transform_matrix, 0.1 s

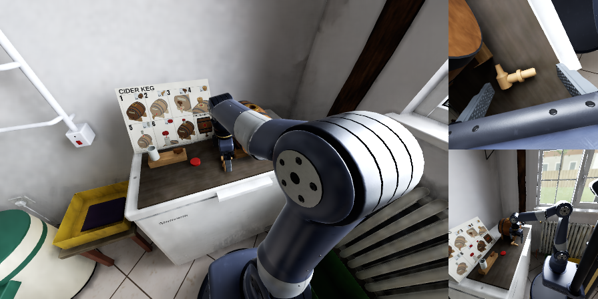R 438 56 82, 4 -10 -99, -99 11 -6, 103. Base. Head -10 42. Camera 23 140 505, 73 -12 -67, -17 -99 0
matrix: -0.111 -0.993 0.044 0.438 -0.989 0.106 -0.104 0.056 0.098 -0.055 -0.994 0.082; gripper: 0.103
base: 0.000 0.000 0.000
head: -0.167 0.731

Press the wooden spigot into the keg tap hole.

matrix: -0.085 -0.996 0.009 0.462 -0.978 0.082 -0.191 0.064 0.189 -0.025 -0.982 0.075
head: -0.166 0.730
